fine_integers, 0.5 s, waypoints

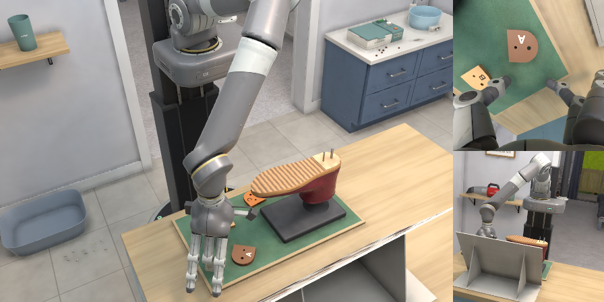R 539 -224 44, 0 -1 -100, 74 -67 0, 68, tips 0 -47 173, 30 124 157, 0 45 175, -30 125 157. Camera 1162 -502 909, -69 36 -63, 50 86 -5
53892,-22443,4389,28711,12648,-48,6825,0,-4693,17305,3034,12439,15725,0,4461,17533,-3034,12512,15657

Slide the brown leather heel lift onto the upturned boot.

55133,-20176,4482,31273,3166,27,6899,0,-4741,17345,3034,12446,15718,0,4507,17538,-3034,12555,15676
